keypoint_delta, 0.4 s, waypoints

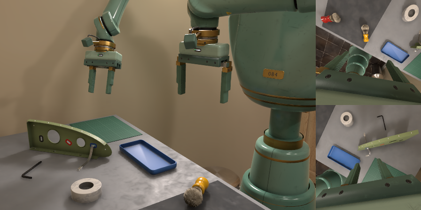R -186 268 1037, -10 93 -36, -96 1 29, 50. L 105 211 777, 0 100 0, -76 0 65, 110. Base. Camera 465, 0 30 96, 100 0 0

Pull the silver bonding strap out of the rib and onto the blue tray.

R494497497501495490499493482 L500500500 B500500500
